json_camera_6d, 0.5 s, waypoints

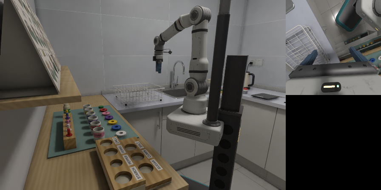R 122 -191 1307, -1 97 24, 8 24 -97, 110. Base. Camera 435, 0 -97 -24
{"arm": {"position": [0.122, -0.191, 1.307], "rotation": [0.997, -0.007, 0.081, 0.081, 0.243, -0.967], "gripper": 0.110}, "base": [0.000, 0.000, 0.000]}

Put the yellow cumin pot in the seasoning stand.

{"arm": {"position": [0.117, -0.190, 1.305], "rotation": [0.997, -0.010, 0.081, 0.081, 0.245, -0.966], "gripper": 0.110}, "base": [0.062, 0.005, 0.313]}
